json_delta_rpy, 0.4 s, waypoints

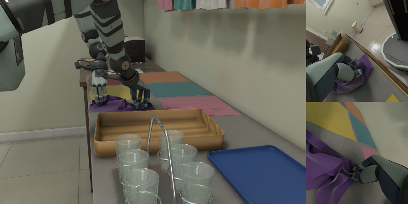R 496 106 13, 1 -1 -100, 84 54 0, 0, tips 12 32 105, 18 40 105, 3 39 106, -9 35 101. L 356 188 24, 0 -1 -100, 10 100 -1, 0, tips 15 -39 101, 16 -51 105, 3 -37 105, -9 -35 100. Base. Camera 243 -877 342, 28 91 -29, 95 -30 0

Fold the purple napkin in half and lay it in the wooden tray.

{"right": {"position": {"x": 2.3, "y": 0.1, "z": 14.5}, "rotation": {"roll": 0.2, "pitch": 0.4, "yaw": 4.8}, "thumb": {"thumb_x": 5.6, "thumb_y": 31.9, "thumb_z": -17.1}, "index": {"index_x": -2.8, "index_y": -18.6, "index_z": -10.6}, "middle": {"middle_x": 1.9, "middle_y": -10.2, "middle_z": -6.1}, "ring": {"ring_x": 0.1, "ring_y": -0.2, "ring_z": -0.1}}, "left": {"position": {"x": -0.3, "y": -4.5, "z": 12.1}, "rotation": {"roll": 0.2, "pitch": 0.1, "yaw": 0.0}, "thumb": {"thumb_x": 1.1, "thumb_y": -17.2, "thumb_z": -10.1}, "index": {"index_x": 0.5, "index_y": 14.4, "index_z": -5.6}, "middle": {"middle_x": 1.4, "middle_y": 7.3, "middle_z": -4.8}, "ring": {"ring_x": 0.0, "ring_y": 0.2, "ring_z": -0.1}}, "base": {"forward": -0.2, "left": -0.1, "turn_left": 0.0}}
